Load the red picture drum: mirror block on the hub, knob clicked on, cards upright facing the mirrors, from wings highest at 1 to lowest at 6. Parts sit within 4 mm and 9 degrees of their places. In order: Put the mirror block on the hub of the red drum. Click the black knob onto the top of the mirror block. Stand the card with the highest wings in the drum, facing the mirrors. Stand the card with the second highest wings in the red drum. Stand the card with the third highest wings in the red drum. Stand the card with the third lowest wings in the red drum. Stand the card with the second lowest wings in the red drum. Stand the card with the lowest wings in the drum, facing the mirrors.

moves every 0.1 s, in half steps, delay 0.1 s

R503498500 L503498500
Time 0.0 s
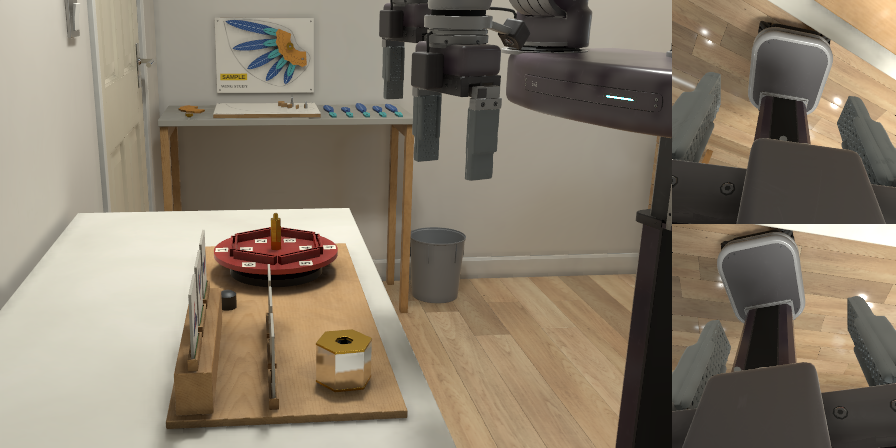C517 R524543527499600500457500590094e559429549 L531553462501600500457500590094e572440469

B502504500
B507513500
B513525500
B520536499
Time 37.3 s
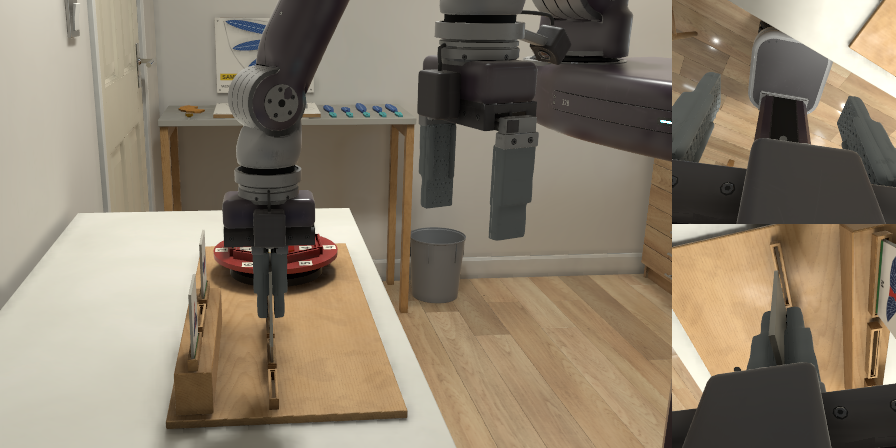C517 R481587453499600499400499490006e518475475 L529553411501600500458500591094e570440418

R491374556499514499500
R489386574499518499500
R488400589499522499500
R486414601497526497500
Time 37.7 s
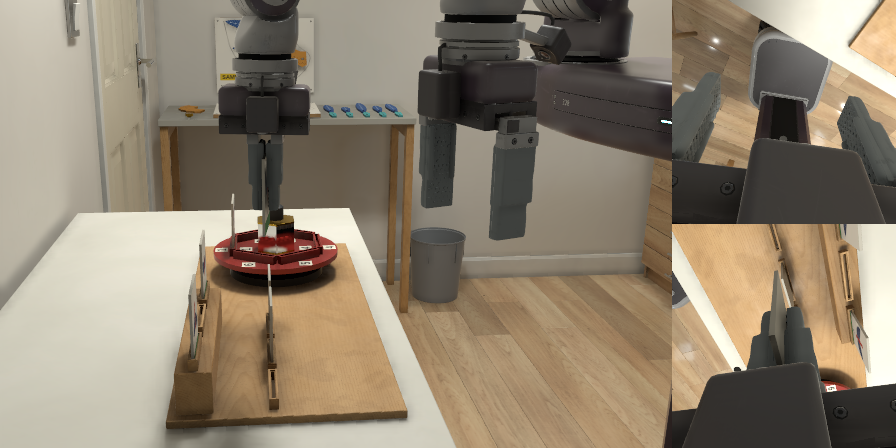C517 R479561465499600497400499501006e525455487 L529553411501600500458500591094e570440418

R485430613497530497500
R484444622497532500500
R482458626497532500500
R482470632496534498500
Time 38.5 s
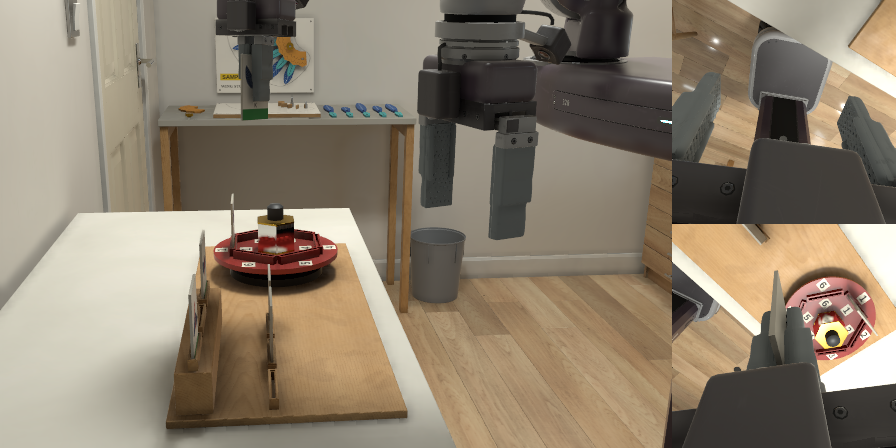C517 R471540518498599490411503546006e529444517 L529553411501600500458500591094e570440418

R483516634497534497500
R482530632496534498500
R483546625496532498500
R487570611499528499500
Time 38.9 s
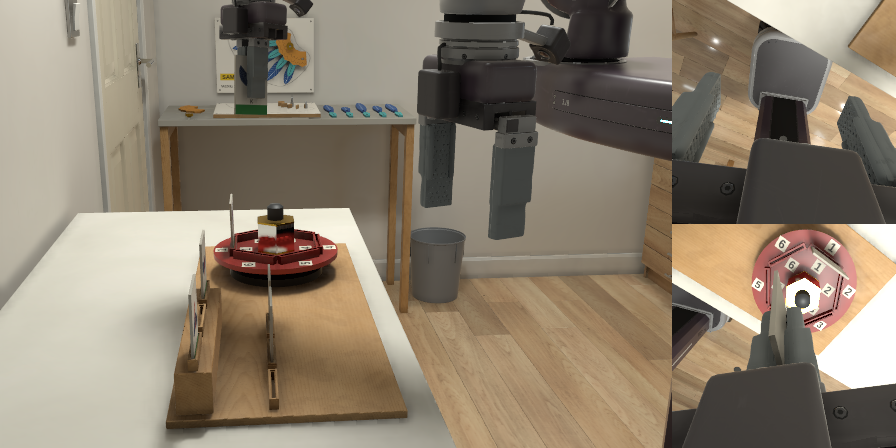C517 R467545547498599486426508566006e523452532 L529553411501600500458500591094e570440418

R489592593499524499500
R494612562500518500500
R497622535501510501500
R501622516501504501500
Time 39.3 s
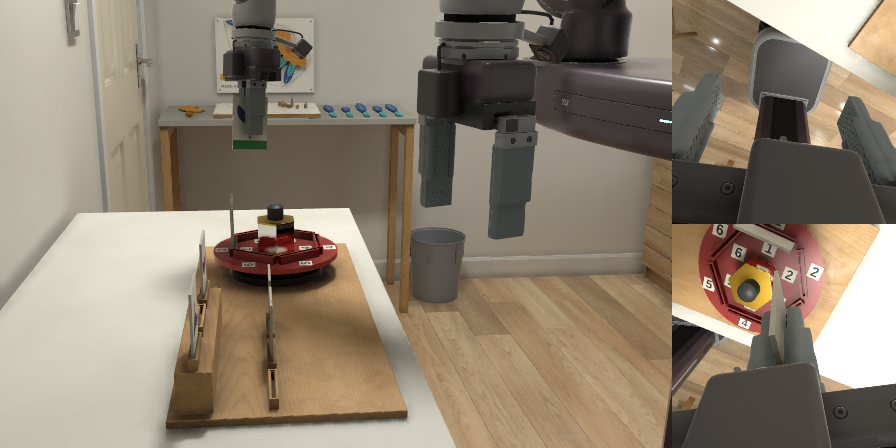C517 R464564567497599484439511578006e516470546 L528553411501600500458500591094e570440418

R503616503
R504586499
R504554499
R504524499
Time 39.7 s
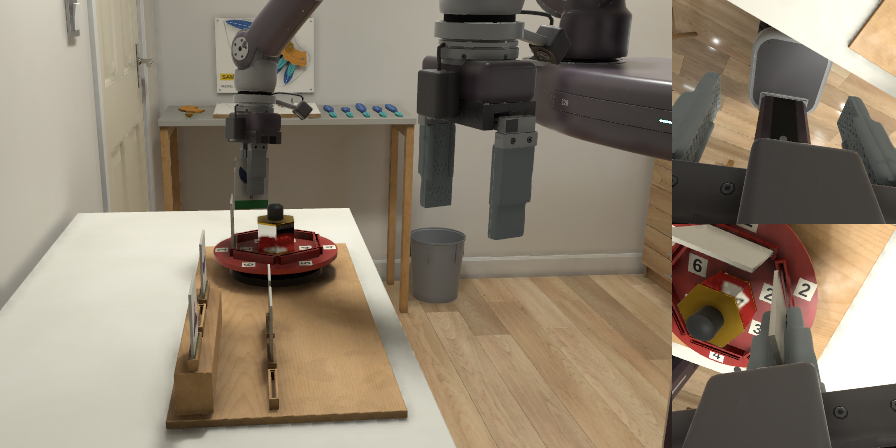C517 R463588569497599484440511579006e512488550 L528553411501600500458500591094e570440418

hold
hold
R501498499
hold
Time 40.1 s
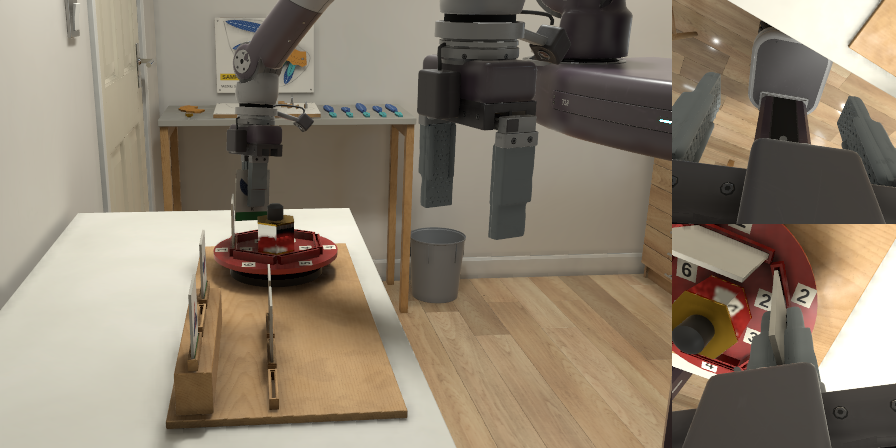C517 R464592569496599484440510579006e512491550 L529553411501600500458500591094e570440418

hold
hold
hold
R506510497
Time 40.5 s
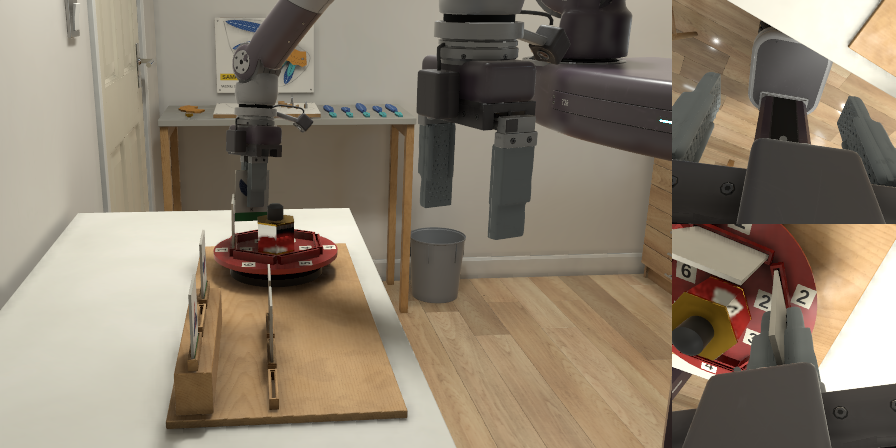C517 R464592569497599484440510579006e512491550 L528553411501600500458500591094e570440418

R509522498499502501500
R507518499
R506510497
R504504496
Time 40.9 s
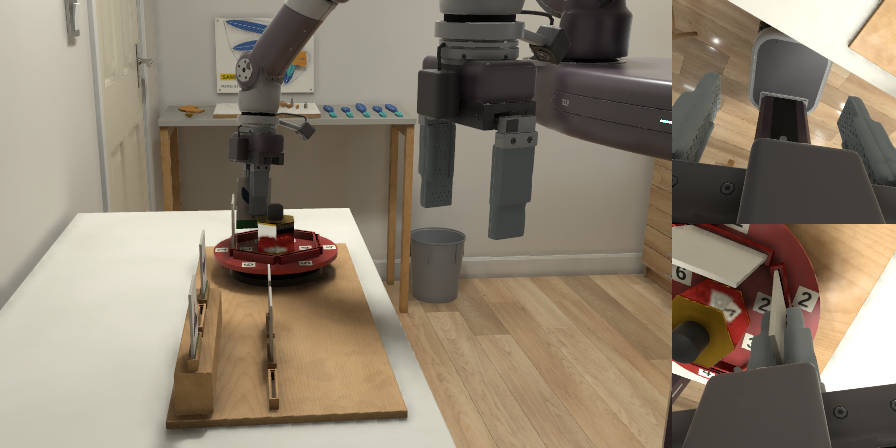C517 R464595569496599484441511580006e512494550 L528553411501600500458500591094e570440418

R506502495
R506504497
R503504500
R503506503
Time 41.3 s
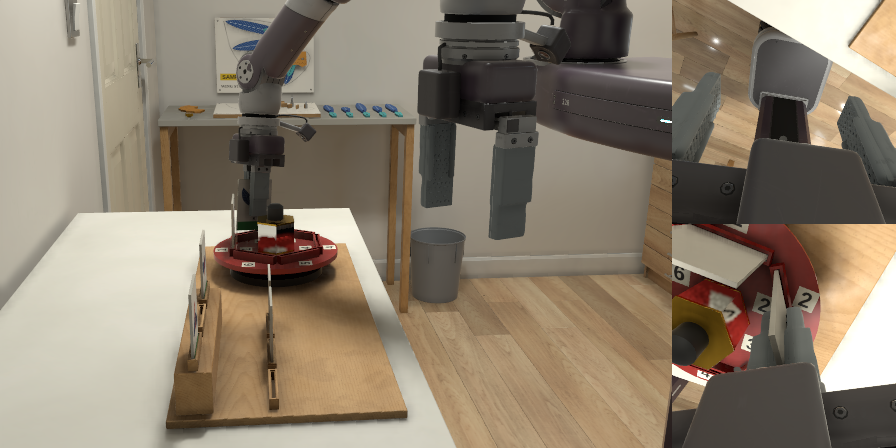C517 R464596569496599484441510580006e512494550 L529553411501600500458500591094e570440418

R503506506
R505506506503500503500
R508508503505498503500
R508512500510498502500
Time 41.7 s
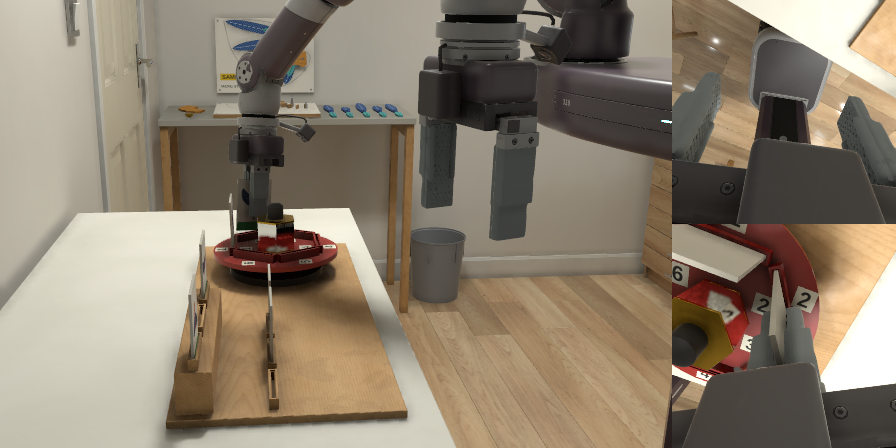C517 R464596569495599484441510580007e512494551 L529553411501600500458500591094e570440418

R509518498516500499500
R506522495519500494500
R503524495518500490500
R503522497510500493500
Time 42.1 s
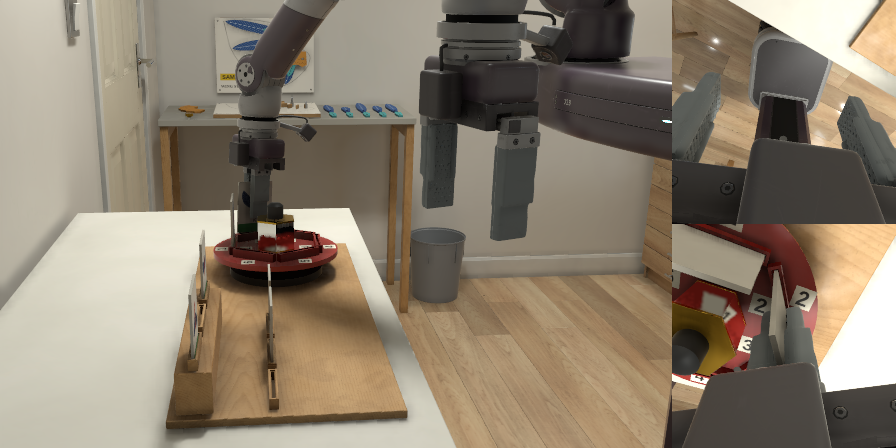C517 R465596569496600495441502580006e511492547 L529553410501600500458500591094e570440418

hold
hold
hold
hold
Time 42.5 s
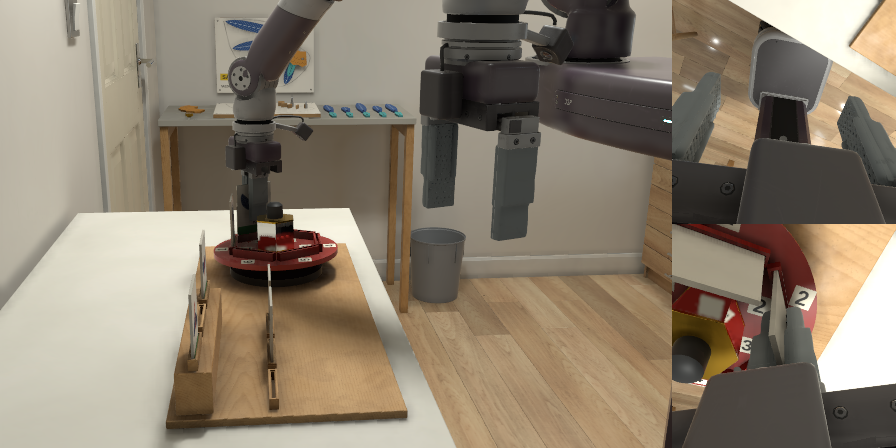C517 R464597568499600500441500581006e510492545 L529553411500600500458500591094e570440418

hold
R504512499
R504504499
R504496499
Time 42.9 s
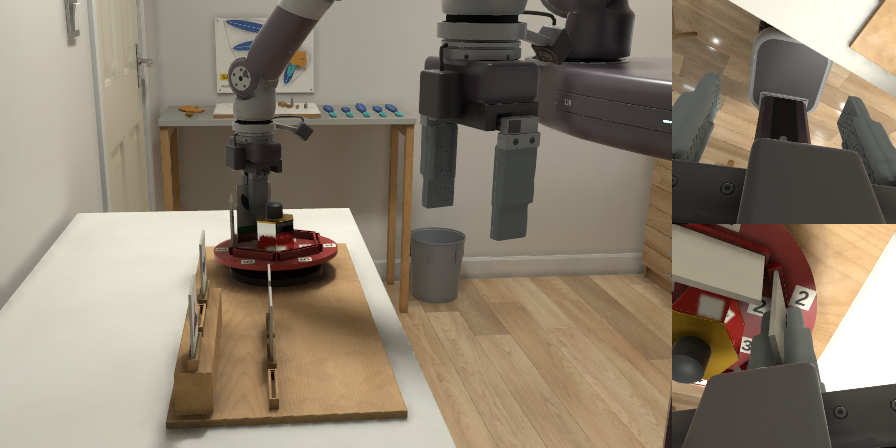C517 R464597568499600500441499581006e510492545 L529553411501600500458500591094e570440418

R504488499497498500500
R503480500491500502500
R503478500486500505500
R501482501480500505500
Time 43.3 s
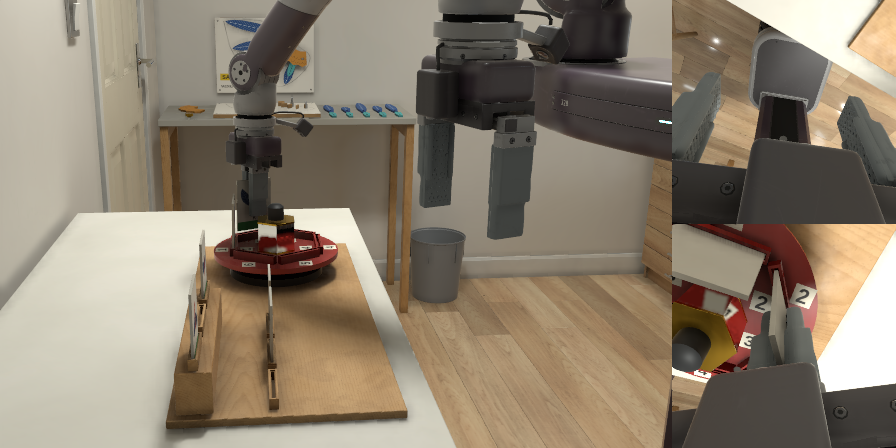C517 R464594568498600495441503580006e510490546 L528553411501600500458500591094e570440418

R500488503480500505500
R501494501487500504500
hold
hold
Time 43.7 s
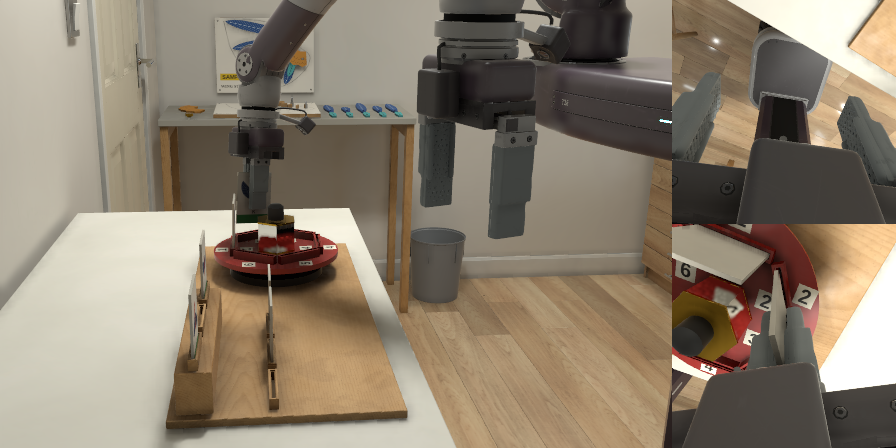C517 R464593569496599484440511579006e512491550 L528553411501600500458500591094e570440418

hold
hold
R504498499
hold
R504498499
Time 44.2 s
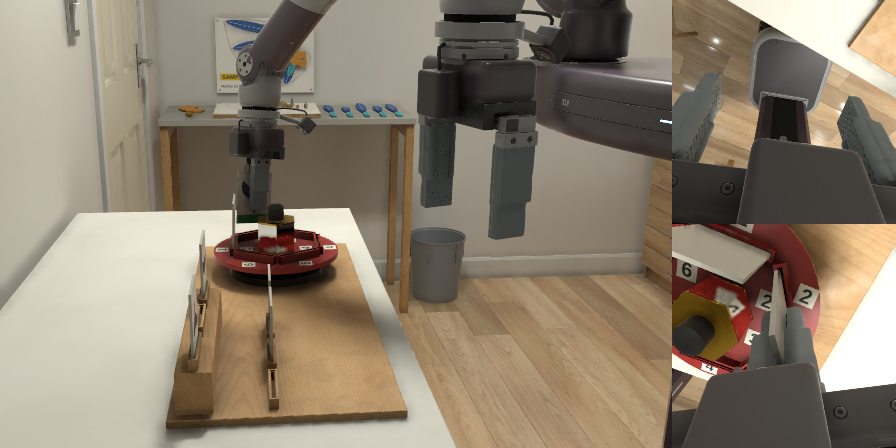C517 R465593569496599484440511579006e512491550 L528553411501600500458500591094e570440418

hold
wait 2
R503506500
R503514500
R501512499
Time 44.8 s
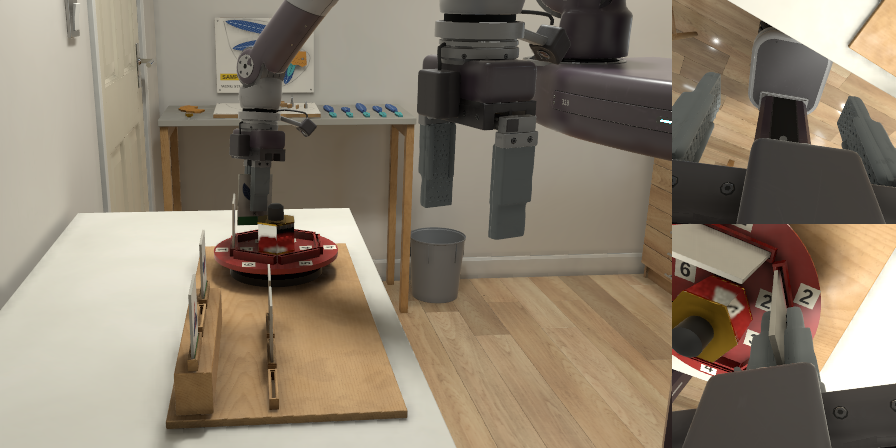C517 R465594569496599484440511579006e512492550 L529553411501600500458500591094e570440418

R501506499
R504504496
R506502495500502500500
R504500499
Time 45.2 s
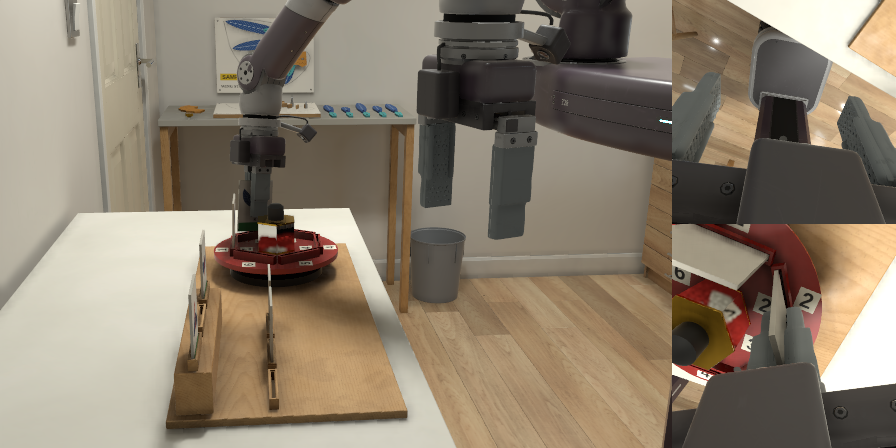C517 R465596569496599484440510580006e512493550 L528553411501600500458500591094e570440418

R501500501
R501500504
R501500507
R503500506503500503500
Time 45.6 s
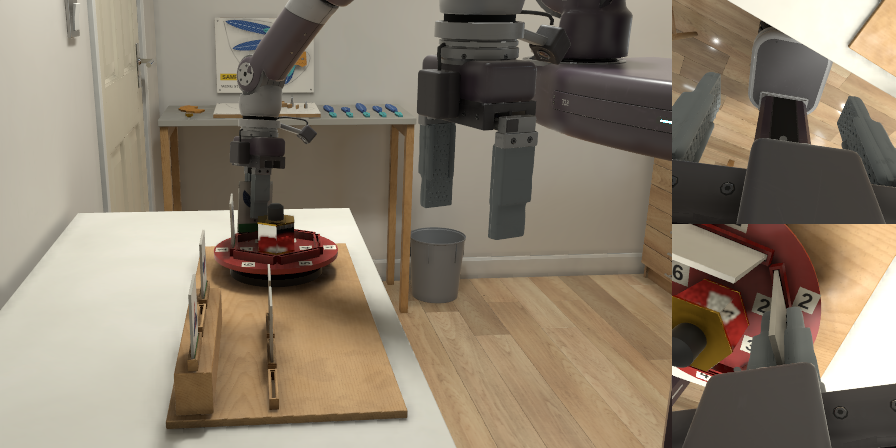C517 R465597569496599483441511580006e512494551 L528553411501600500458500591094e570440418

R505502503505500503500
R506504500511500503500
R506508497516498499500
R503510495519498494500
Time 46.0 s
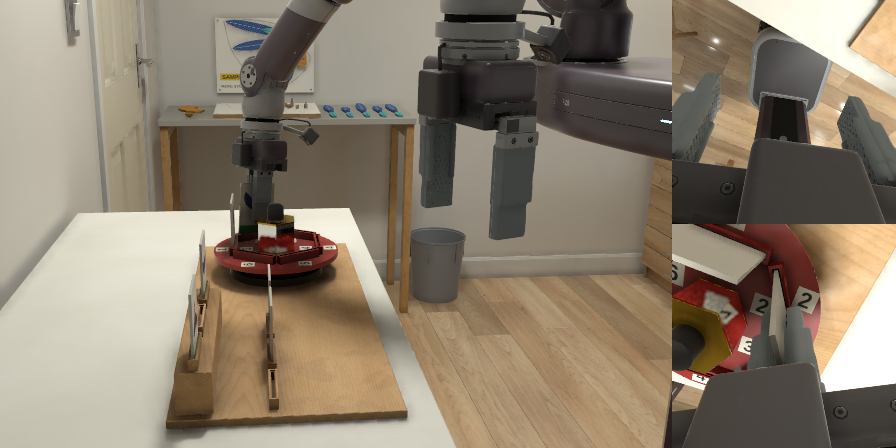C517 R465598569495599489441506581007e512493550 L529553411501600500458500591094e570440418

R500510494519498491500
R500506497513498494500
hold
hold
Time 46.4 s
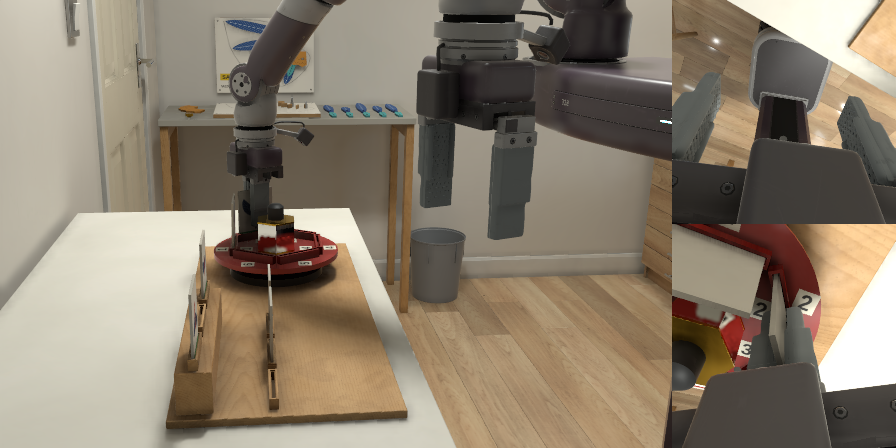C517 R465599568500600500441500581006e510493545 L528553411501600500458500591094e570440418

R501500499499500501500
hold
hold
R501500499500500500510
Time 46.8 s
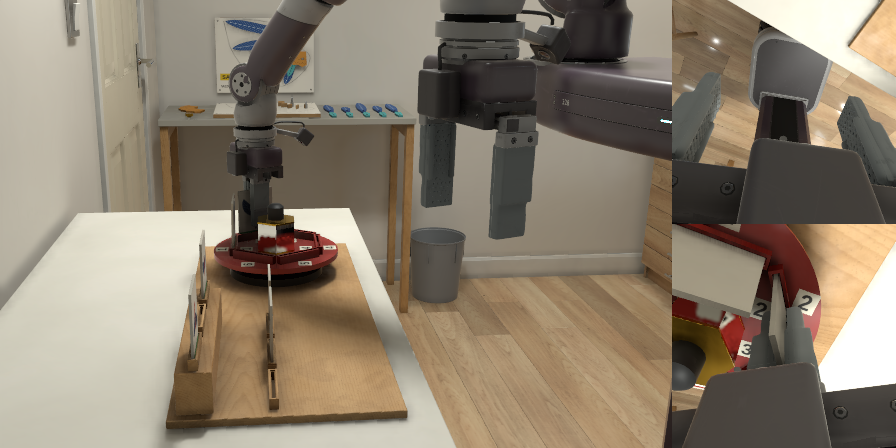C517 R465599568500600500441500581006e509493545 L529553411501600500458500591094e570440418

hold
hold
hold
R503492500
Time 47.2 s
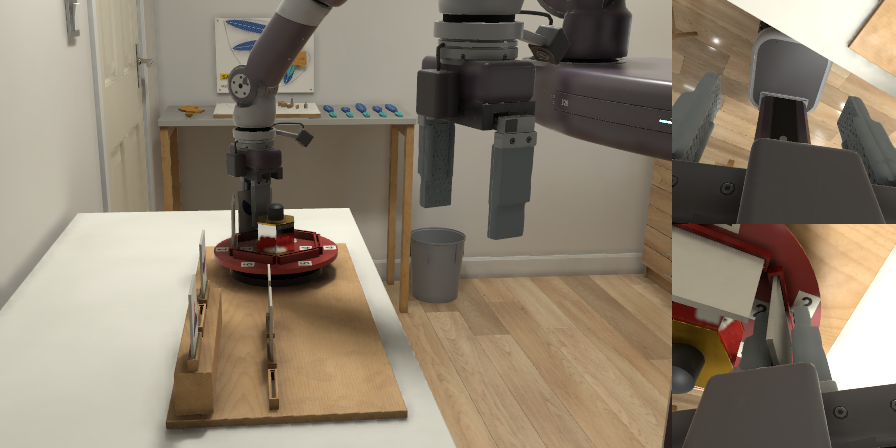C517 R465600568500600500441500581016e509494545 L528553411501600500458500591094e570440418

R503482497
R503466497
R501440499
R501414499
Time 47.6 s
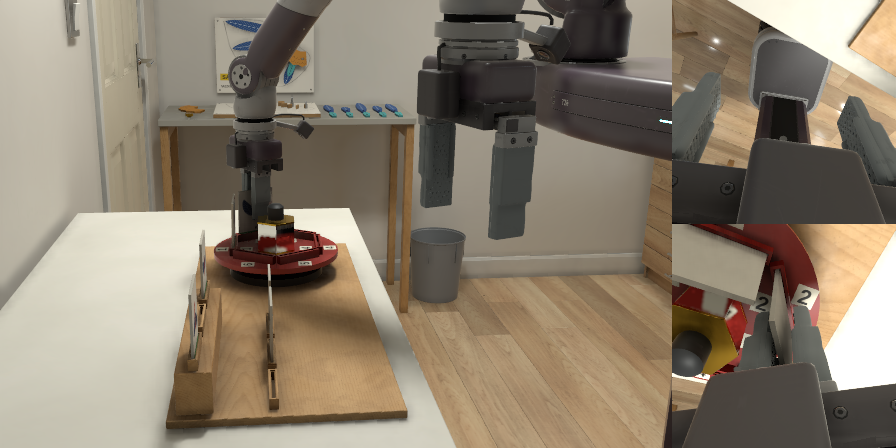C517 R465594568500600500441500581016e510490545 L528553411501600500458500591094e570440418

R502396487500496500500
R500390473500488500503
R496404439499476499500
R492430408499464499500
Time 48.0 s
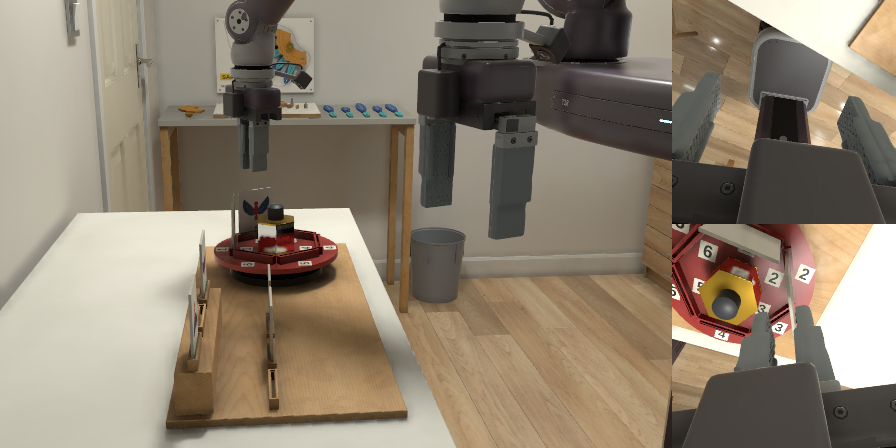C517 R464572564499600500436499577019e513473541 L529553411501600500458500591094e570440418

R489454389499456499500
R488470379499452499504
R487482375500452500500
R487492375500452500500
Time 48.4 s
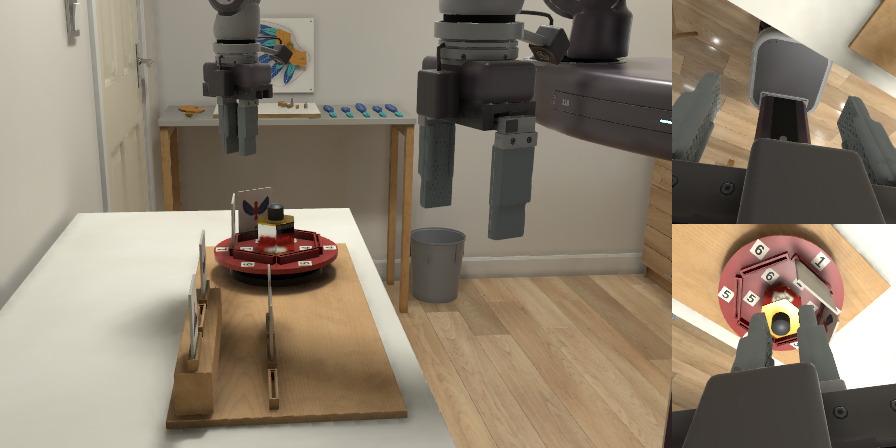C517 R461564539500600500414500552023e514463528 L528553411501600500458500591094e570440418

R488498376497452500500
R490504375497450500505
R488514373499450499500
R488526379500454500500
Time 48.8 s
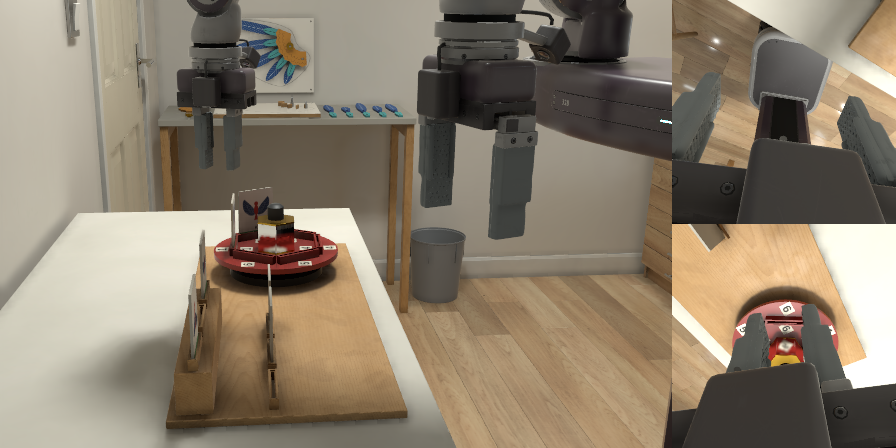C517 R458564512500600500401500517028e512462513 L529553411501600500458500591094e570440418

R490544396499460501500
R493556420497468500500
R498550453497482500500
R501538480499492501500
